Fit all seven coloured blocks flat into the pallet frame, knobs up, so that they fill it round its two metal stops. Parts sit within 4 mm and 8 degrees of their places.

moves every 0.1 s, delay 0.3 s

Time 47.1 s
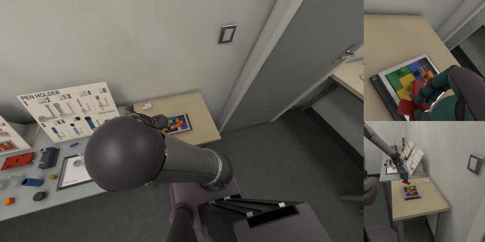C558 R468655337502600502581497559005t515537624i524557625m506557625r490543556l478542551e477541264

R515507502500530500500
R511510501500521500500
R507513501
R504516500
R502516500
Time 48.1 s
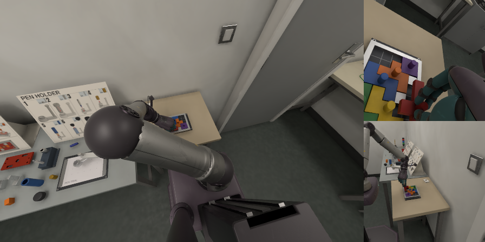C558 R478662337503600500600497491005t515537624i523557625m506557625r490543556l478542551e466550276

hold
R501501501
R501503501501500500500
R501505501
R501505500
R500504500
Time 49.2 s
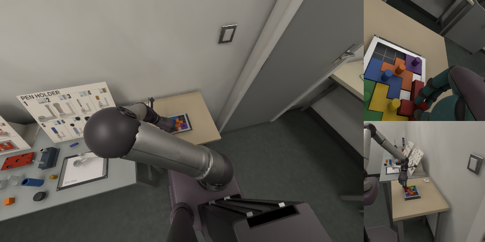C558 R477665338503600501600497492005t515537624i523557625m506557625r490543556l478542551e464552277

R501505499
R501505500
hold
hold
hold
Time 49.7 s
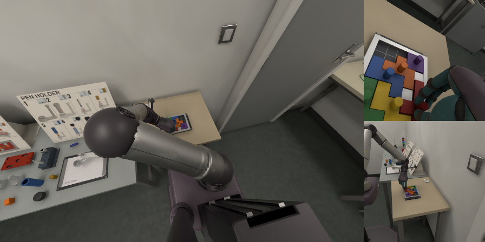C558 R477667338503600501600497492005t515537624i523557625m506557625r490543556l478542551e463553277

Rt500506498i499497499m500497498
R501500499t500499500i500500501m500499500
Rt500498500i500502500m500502500
R501498499t500496500i500504500m500504500
R501491499t500496500i500505500m500505500
R500482500500499500500t500499500i500500499m500501500
R496475505500495500500t500494500i500506500m500505500r500499502l500499501
R490474513500490501500r500498506l501498506
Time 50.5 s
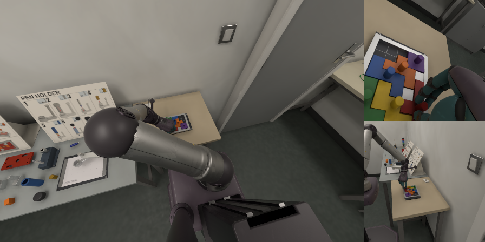C558 R477668338503600501600497492011t515534624i523560626m506561625r490543556l478542551e463554277

R480478524500481501500i500506500r500499505l500499504
R471484535499473502500r500499503l500499503
R461490547499465502500t500499500r500500502l501498503
R454494555499458501500r500500502
R449496561500454501500r500500502
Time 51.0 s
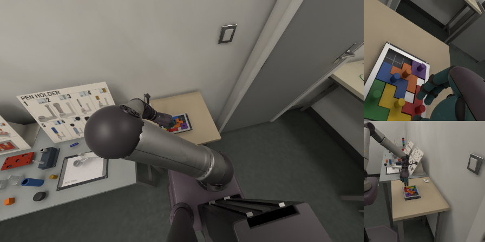C558 R473659343502600501600498504024t515528624i523566626m506566625r490541561l478540555e466550276

R446498563500452501500r500500502l500500501
R445498563501452501500r500500502l500501501
R446500562501452501500r500500502
R452504556501457501500l500501501
R459508548501463501500r500499501
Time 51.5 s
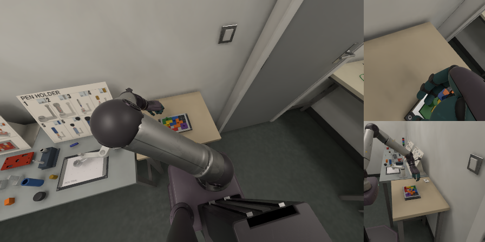C558 R455657365500600499581500558024t515527624i524567625m506566625r490541564l479538558e465552282

R470515536501472501500l500500501
R479520524501480501500
R489517513
R495510506
hold
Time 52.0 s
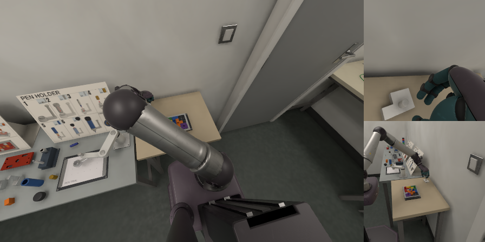C558 R438660385500600499541501591025t515527624i524567625m506566625r490540566l479539559e464557294

hold
hold
R501503500m500499500
R501507500t501505499i500498499m500497499r500500499l500500499
R501512500t500504500i500496500m501497500r499500500l501500500
R501514500i500499500m500499500r500501500
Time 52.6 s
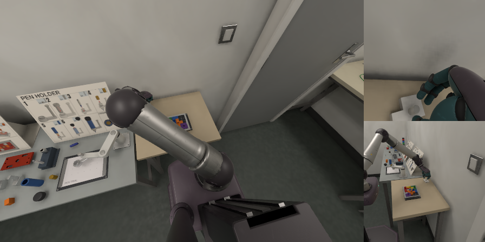C558 R435664388500600500535500594025t515527624i524567625m506566625r490540566l479539560e463560297

R501513499t500502501i500498501m500496501r500500501
R501510499t500503500i500496500m500495500
Rt500504500i500495500m500495500
Rt500505500i500494500m500494500
Ri500495500m500495500
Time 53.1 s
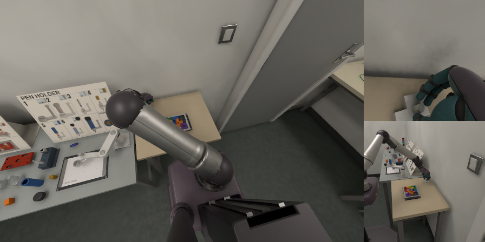C558 R435668388500600500535500594018t515531624i524565625m506563625r490540566l479539560e461563298

R501500500t500499500i500495500m500497500
Rt500502499i500498499m500498499
Rt500508498i499498499m500497498r500500499l500500499
R501498499t501513496i499497498m500495497r500500497l500500498
R501490499t501515495i499495498m500494497l500500497
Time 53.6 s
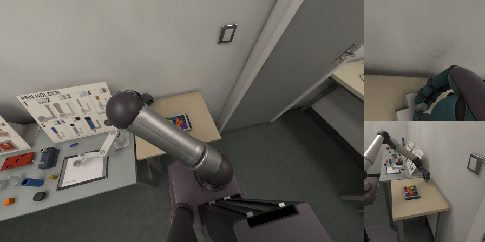C558 R435670388500600500535500594008t515533625i524557626m506556626r490540566l479539560e460564298

R502480499501499500500i499494498r500500497
R507469497501496500500m499493497r500500497l501501497
R515463493501491500500t501512496r500500497
R528467489501483499500i499493498r500500497l501501498
R540474484501475499500r500500497l500500498
R553484479501468500500
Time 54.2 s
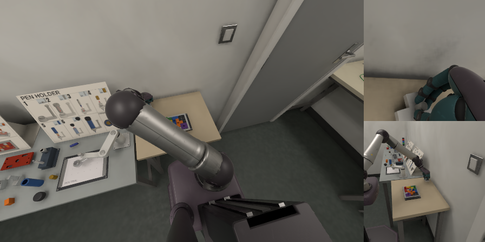C558 R436665388500600500534500594005t515536624i524558625m506556625r490540562l479539556e462561297

R562491475501462500500r500501497l500500498
R564495474501461501500
R561498474501462500500
R556498476501465501500r499501499l500501499
R551498478500467501500e577478523
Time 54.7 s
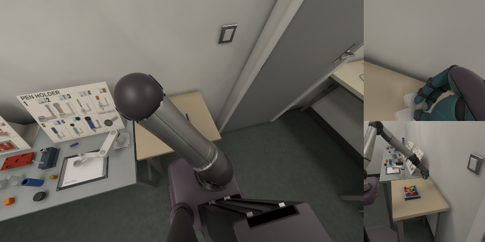C558 R451656382500600502501498600005t515537624i524557626m506555625r490540558l479540553e478544293

R548497480500469501500e573484519
R548498479500468500500m500495498r500502499l500501499e565489513
R554499476500465500500
R558501475500464500500
R556503476499466500500
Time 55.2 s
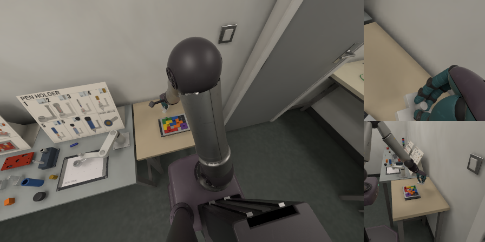C558 R472656374499600503455497589005t515536624i524557626m506555625r490541557l478541552e505533300

R550506479498470500500
R538509484498477500500
R527512489499485500500
R515515494499492500500t501511497
R508516498t500508498i498495498m500496499
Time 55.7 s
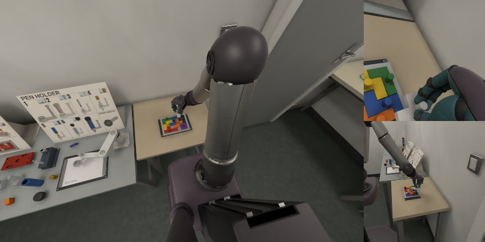C558 R493656364498600503419497559005t515537624i524557626m506556625r490543556l478542551e522531302

R503515499
R502512500
R501508499t501509497
hold
hold
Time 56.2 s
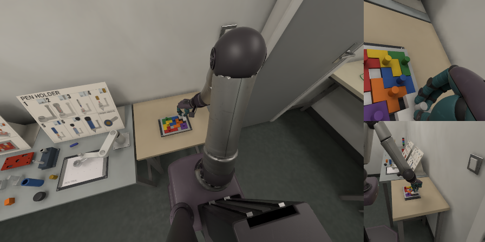C558 R499661362498600501412498548005t515536624i524557625m506555626r490543556l478542551e524534308

hold
hold
hold
R500500500501501500500
R500502500502503500500
R500504500
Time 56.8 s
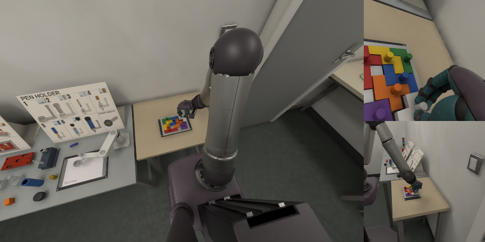C558 R499664362498600501412498548005t515536624i524557625m506555626r490543556l478542551e524535310

R500505499
R500504498
R500503496
R500502496
R500502497
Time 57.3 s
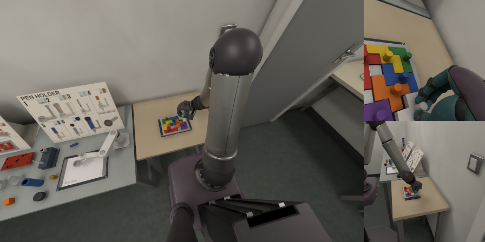C558 R499665362498600503413497550005t515536624i524557625m506555626r490543556l478542551e524535311

R500503499
R500505500
R501505500
R501505500
R501504499
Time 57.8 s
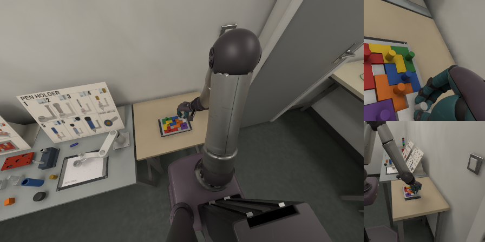C558 R499666361498600503413497550005t515536624i524557625m506555626r490543556l478542551e524536312

hold
hold
Rt500510497i499494498m500495497
Rt500511497i499493498
Rt500512496
Rt500509497i499494498m500496498
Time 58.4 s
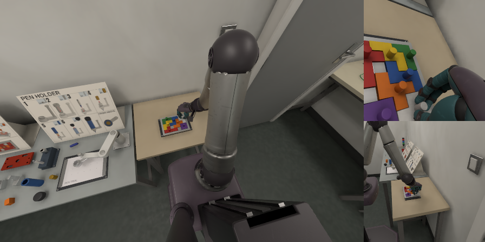C558 R499668361498600503413497550005t515536624i524557625m506555626r490543556l478542551e524537314

R501500499t500503499i499498499m500498499
Rt500499500i500501500m500501500
R501499499t500496500i500504500m500503500
R501498499t500495500i500505500m500505500
R500490499
R501480499t500495500i500505500m500507500r500500501l500500501
R502467498t500490500i500510500m500512500r500498504l500498504
R504458497r500499503l500499503
R507451495r500498506l501498505
R509448493r500500504l501500503
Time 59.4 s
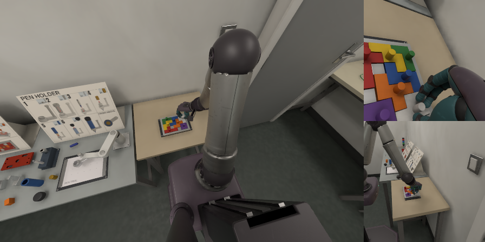C558 R499666361498600503413497550017t515531624i524563626m506562626r490543556l478542551e524535311

R513452491r500500504l500500503
R514459491r500500502l500500502
R513470492r500500502
R509480494
R506490496r500500502l501500501
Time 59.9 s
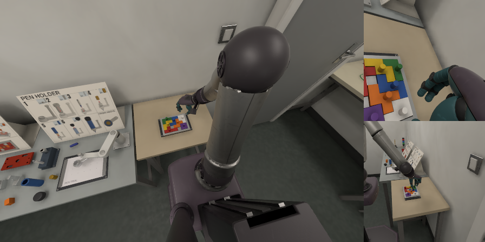C558 R501648360498600503413497550035t515522624i524572626m506572626r490541563l478540557e525528293

Rr500499501
Rr500499501
R501499499l500499501
hold
hold
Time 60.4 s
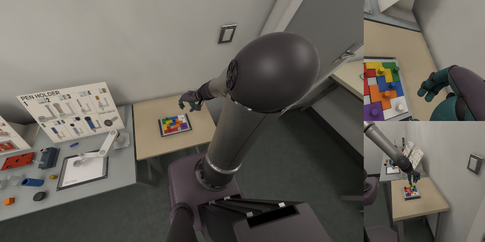C558 R505640357498600503413497550036t515522624i524572626m506572626r490541566l479540559e525526284

hold
hold
hold
hold
hold
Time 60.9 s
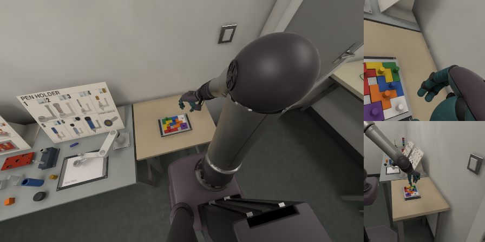C558 R505639357498600503413497550036t515522624i524572626m506572626r490540566l479539560e525526284

hold
hold
hold
hold
hold
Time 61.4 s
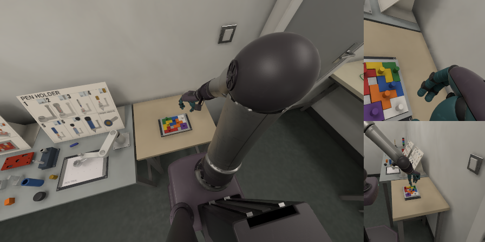C558 R505639357498600503413497550036t515522624i524572626m506572626r490540566l479539560e525526284

done
